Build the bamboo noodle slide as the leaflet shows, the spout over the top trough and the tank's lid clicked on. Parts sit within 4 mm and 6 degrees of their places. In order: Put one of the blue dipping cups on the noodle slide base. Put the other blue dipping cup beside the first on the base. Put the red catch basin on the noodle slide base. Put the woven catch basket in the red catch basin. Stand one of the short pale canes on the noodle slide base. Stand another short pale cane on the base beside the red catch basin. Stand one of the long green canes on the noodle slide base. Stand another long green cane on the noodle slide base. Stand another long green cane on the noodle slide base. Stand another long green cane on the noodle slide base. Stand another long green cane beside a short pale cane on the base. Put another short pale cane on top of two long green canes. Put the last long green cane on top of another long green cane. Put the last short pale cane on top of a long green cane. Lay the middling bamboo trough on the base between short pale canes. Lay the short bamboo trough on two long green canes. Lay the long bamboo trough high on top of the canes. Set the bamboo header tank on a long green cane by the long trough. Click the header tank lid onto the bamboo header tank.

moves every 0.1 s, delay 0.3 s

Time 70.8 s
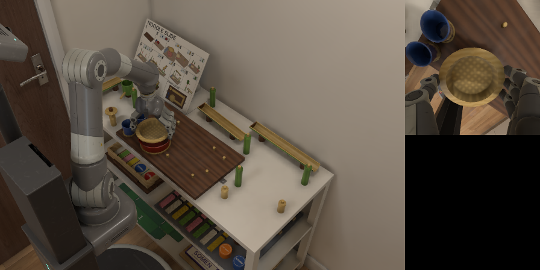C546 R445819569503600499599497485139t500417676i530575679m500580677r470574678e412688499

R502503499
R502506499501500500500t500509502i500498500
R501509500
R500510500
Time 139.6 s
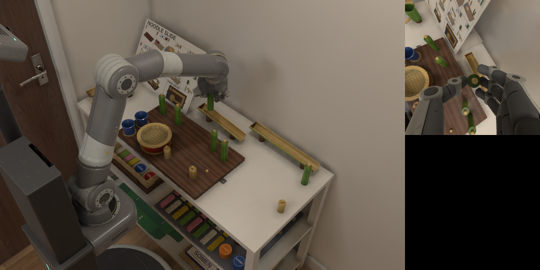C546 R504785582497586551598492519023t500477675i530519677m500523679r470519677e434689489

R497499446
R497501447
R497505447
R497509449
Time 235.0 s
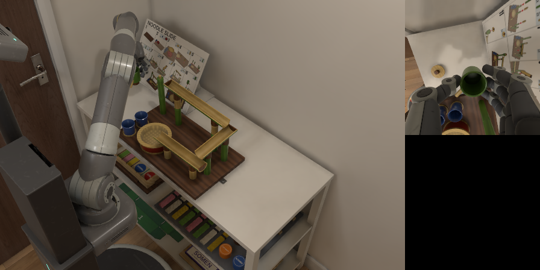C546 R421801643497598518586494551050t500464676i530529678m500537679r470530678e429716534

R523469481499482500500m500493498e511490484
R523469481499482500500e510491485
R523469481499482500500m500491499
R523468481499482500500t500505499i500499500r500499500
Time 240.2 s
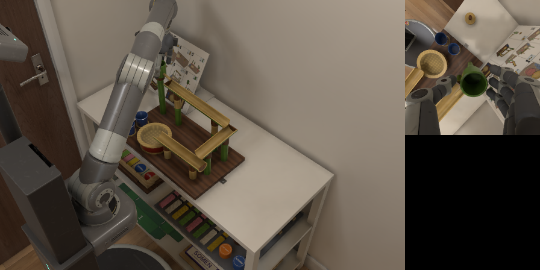C546 R452774616487599508515494599072t500452676i530546678m500547678r470546678e445705513

R500475499
R500484500
hold
hold
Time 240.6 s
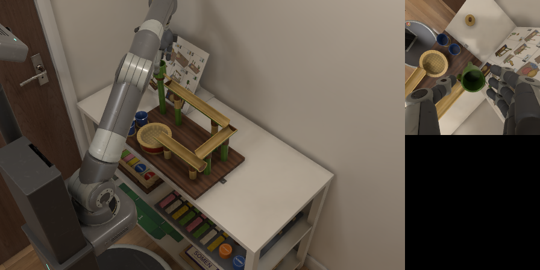C546 R452766616487599508515494599072t500452676i530546678m500547678r470546678e443704514

hold
R500492499
R500486500
R500490500
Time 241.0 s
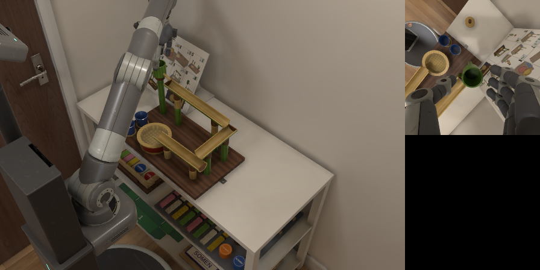C546 R452764616487599508515494599072t500452676i530546678m500547678r470546678e443704514

hold
hold
Rt500497501i500505501m500502501r500505501
Rt500488503i500518501m500513503r500521502
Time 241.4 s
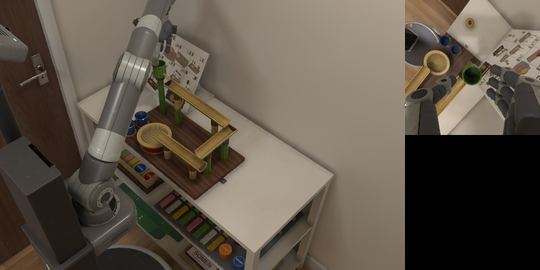C546 R452760616487599508515494599072t500452676i530546678m500547678r470546678e442704515

Rt500471503i500550496m500524503r500545499
Rt500461500i500563485m500535500r500567482
Rt500468497i500551483m500532497r500550482
Ri500530484r500533481
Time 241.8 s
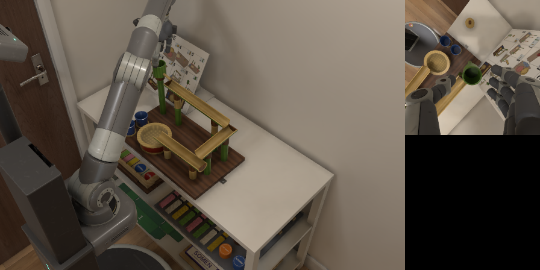C546 R452760616487599508515494599086t500445678i530557679m500554680r470559680e442704515

Rt500491497i500515489r500515489
Ri500508493
hold
R497498500t500508500m500492500
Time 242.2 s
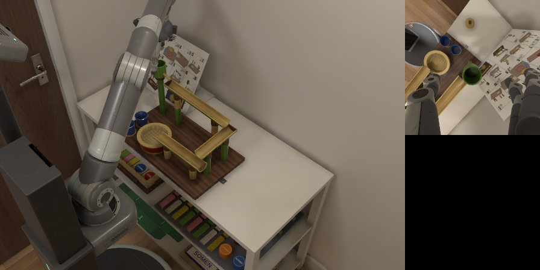C546 R452760616487599508515494599152t500411677i530619662m500589678r470620661e442704515

R492496501t500512500m500488500
R485501501500502499500t500511500m500489500
R479512502500503498500t500509499m500489499
R474523503500503498500t500507499m500489499
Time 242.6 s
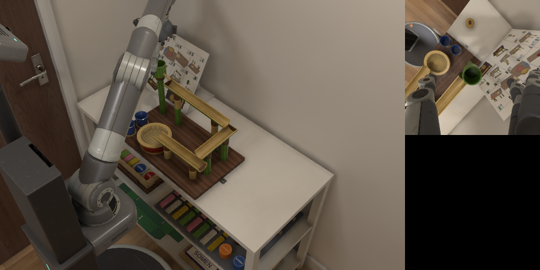C546 R451760616487599508516494599150t500412677i530621660m500585679r470624657e442704515

R471531504500503498500t500507500m500489500e496497499
R469536503499504498500t500507500m500488500
R468538503500504498500t500507499m500487500
R467539503500504498500t500507499m500488500
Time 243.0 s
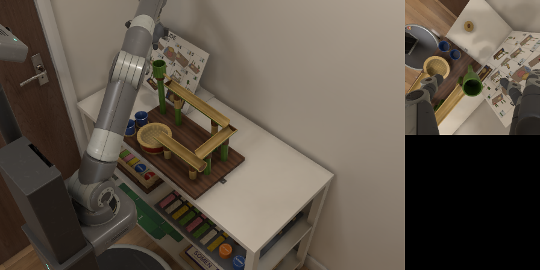C546 R442767618490599508520494598123t500424676i530621660m500570678r470624657e439702514

R468538503500504498500t500508499m500488500
R469539504500503498500t500509500m500488498
R469539503500503498500t500509500m500488493
R468539503500504499500t500510500m500488488
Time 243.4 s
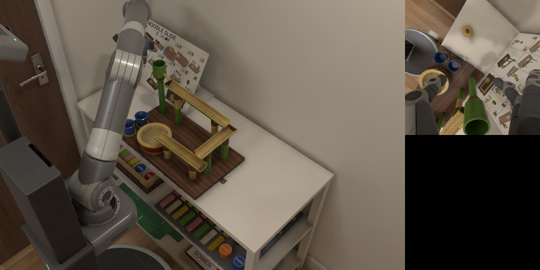C546 R428784619494600507526495597101t500432676i530621660m500556678r470624657e435703517

R468539503500504499500t500510500m500487485
R469539503500504498500t500510500m500489489
R469539503499504498500t500510499m500489494e490515519
R469539504500504498500t500512491m500492498
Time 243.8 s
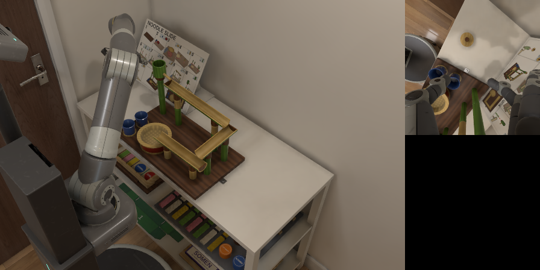C546 R415799621496600507530495595078t500440676i530621660m500541671r470624657e432705522

R471540504500503498500t500512487
R473537502500503498500t500512484
R477534502500503499500t500511489
R484527502500502499500t500509494
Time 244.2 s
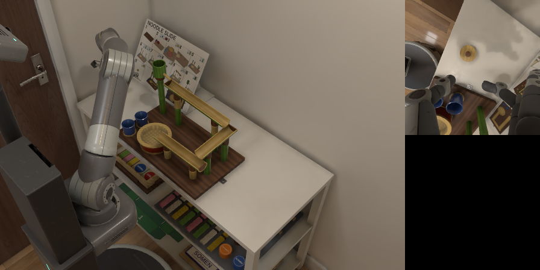C546 R400819623500600505537495593049t500455672i530621660m500527660r470624657e426714533

R491520501t500507498
R495512500t500505500
Rt500496503i500503497m500496499
R500500500t500502501i500505496m500499500
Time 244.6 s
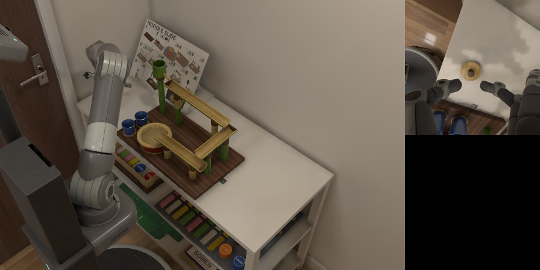C546 R392832624502600504540495592035t500467658i530621660m500526660r470624657e421719538

hold
Ri500503497
Rm500501500
R500501500
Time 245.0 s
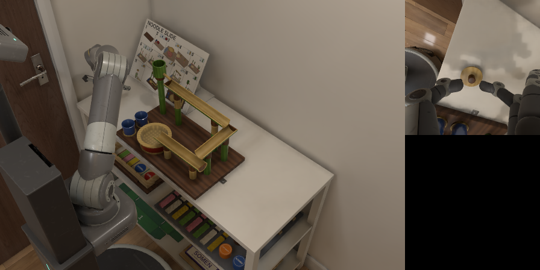C546 R391835624502600504540495592031t500469659i530622660m500524660r470624657e421720539

R501506499
R501511499
R501512499
R500511500
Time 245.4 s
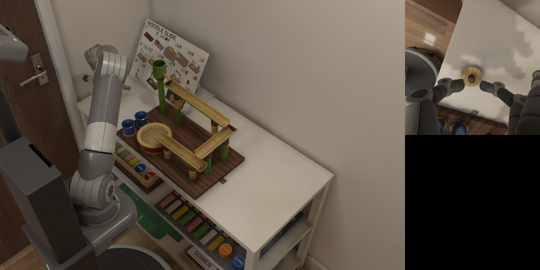C546 R391835624502600505540495592029t500472658i530625657m500525660r470624657e421720539

R500509500
R500508500
hold
hold
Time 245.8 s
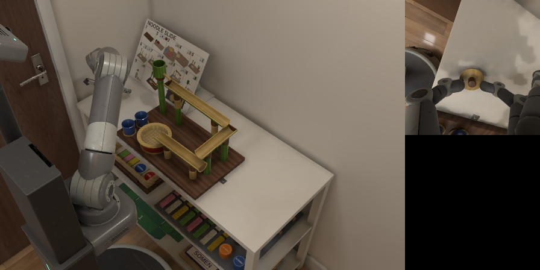C546 R391840624502600504540495592029t500472658i530625657m500525660r470624657e421723541

hold
Rt500508500m500495500
Rt500510500
Rm500495500
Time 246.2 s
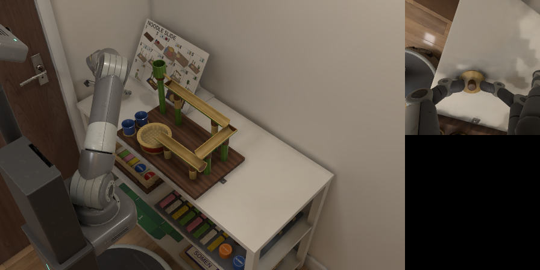C546 R391841624502600504540495592029t500473658i530625657m500525660r470624657e421723542

Rt500502500m500495500
Rt500501500m500501500
Rt500501500m500501500
Rt500500499i500499501m500495498
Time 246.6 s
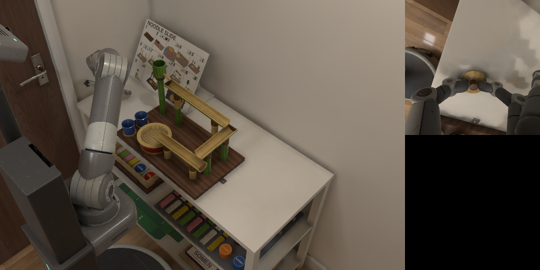C546 R391841624502600504540495592016t500481658i530625657m500520660r470624657e421723542

Rt500504497i500494505m500486494r500497503
Rt500509494i500493506m500479488r500493506
Rt500510494i500492506m500481489r500490508
R500497500t500511495i500492506m500483491
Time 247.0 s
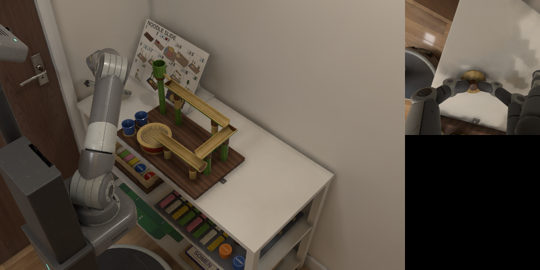C546 R391842624502600504540495592013t500481657i530623658m500518659r470624658e421723542

R500493500t500507497i500492506m500488495r500492506
R500487500t500505498i500492505m500490496r500492505
R500481499t500502499i500492505m500495498r500492505
R500480500i500492505m500495498r500492505
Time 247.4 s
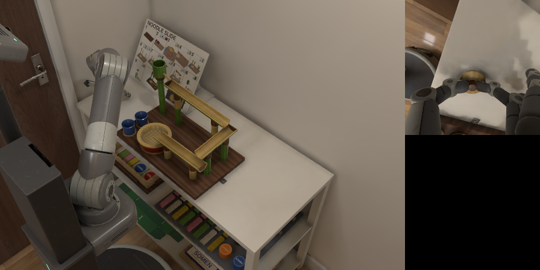C546 R391840624502600505540495592011t500482656i530613666m500516659r470614666e421722541

R500482500i500492505r500492505
R500489500i500492505m500496498r500493504
R500494500i500493504
Ri500496502
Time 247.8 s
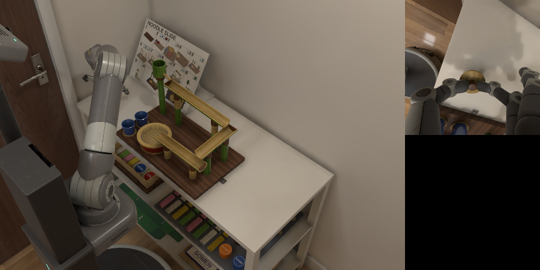C546 R391833624502600505540495592013t500481657i530605671m500517660r470605671e421719539

Rt500502499r500498500
hold
R504495500i500499500r500498501e506499499
R510486499r500498501
R518475498
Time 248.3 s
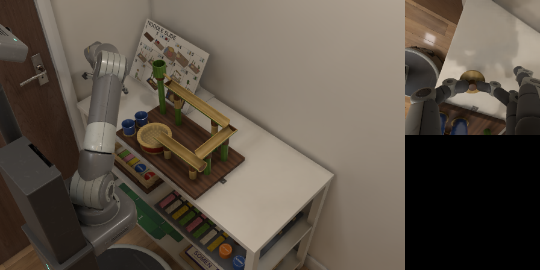C546 R391831624502600505540495592013t500481657i530597676m500517660r470598675e420718538

R522466497
R527461497
R529459497t500503499i500499500m500495498r500499500
R530457497t500504499m500493497
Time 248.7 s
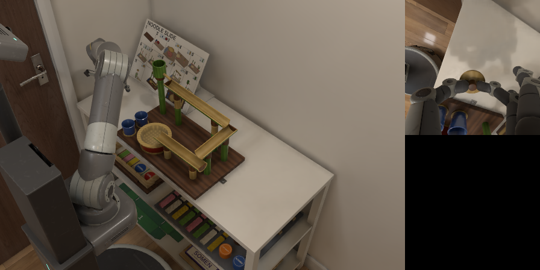C546 R396823624502600505540495592013t500481657i530596676m500517660r470596676e424713533

R530456497t500505498m500492496
R530456497m500491496
R529457497t500506497m500490495
R529457497m500489495
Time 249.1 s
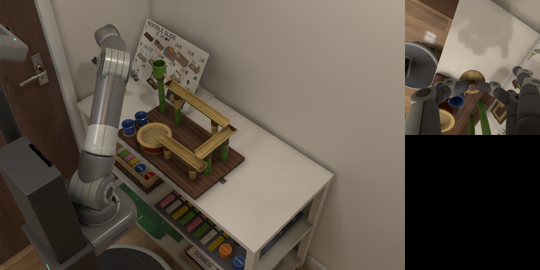C546 R407807622502600505540494592013t500481657i530595676m500517660r470595676e427708527

R530457497
R530457498t500507497
R530457498
R530457497
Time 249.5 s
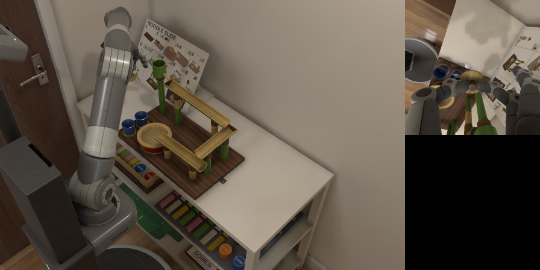C546 R420788621502600505540495592012t500481657i530595676m500517660r470595676e429703520

R530457497t500505498e506502499
R530459497
R530463497m500491496r500499501
R527470497
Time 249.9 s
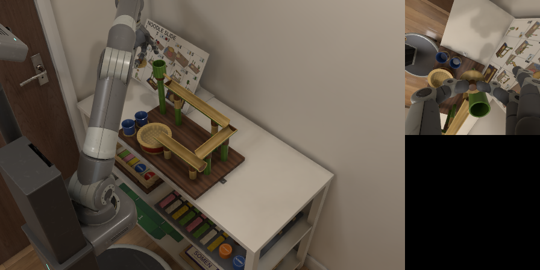C546 R433769619502600505540495592012t500482657i530595676m500517660r470595676e430701517

R524480498
R518496499
R511511499t500504498i500499501m500493496
R505522499t500503498m500494497
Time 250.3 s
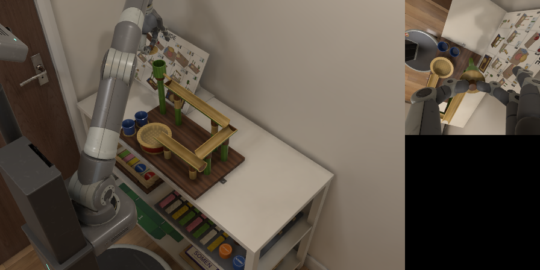C546 R446752618502600505540495592012t500482657i530595676m500517660r470595676e433703518

R502529499t500502499i500501500m500496498r500502499
R501528500i500504498r500504498
R500521500i500505497r500506497
R500512500t500503499i500503499m500494498r500503499
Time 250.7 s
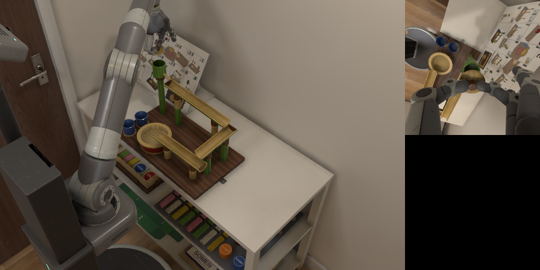C546 R452755617502600505540495592012t500482657i530595676m500517660r470594677e435703518

Ri500499500m500495498r500499500
R499501499i500499500r500499500
Ri500501500r500501499
Ri500503499
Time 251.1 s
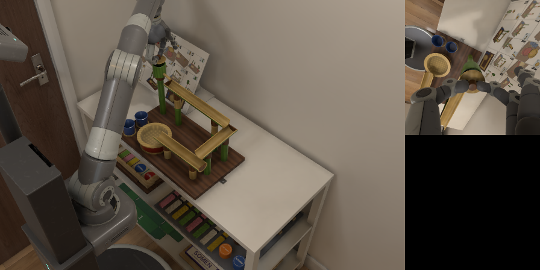C546 R452765617502600504540495592013t500481657i530599674m500517660r470599674e436703516

Rr500503499
Ri500501499
R500501500
R501503501
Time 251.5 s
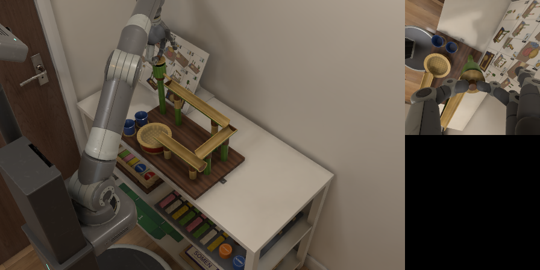C546 R452765617502600505540495592013t500481657i530600674m500517660r470599674e436702516

R501505501501500500500
R500505500
R499505499t500502499i500501500r500501499
R500506500
R500505500
